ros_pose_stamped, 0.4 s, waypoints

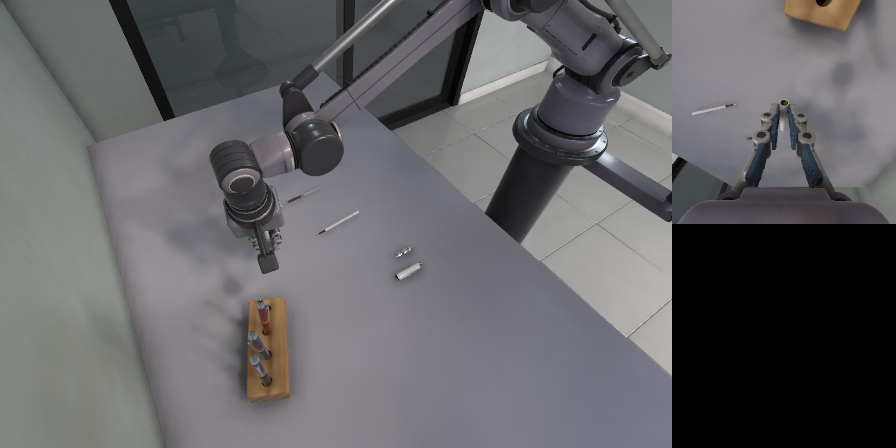R 590 -113 68, -11 -20 -97, 97 -24 -6, 11. Camera 675 265 585, -32 -53 -78, -85 52 -1
pose: {position: {x: 0.5904, y: -0.1134, z: 0.0677}, orientation: {x: 0.780, y: 0.615, z: -0.104, w: 0.046}}
gripper: {position: 0.0114}

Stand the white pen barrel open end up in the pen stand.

pose: {position: {x: 0.5937, y: -0.0912, z: 0.0995}, orientation: {x: 0.785, y: 0.610, z: 0.046, w: -0.100}}
gripper: {position: 0.0000}
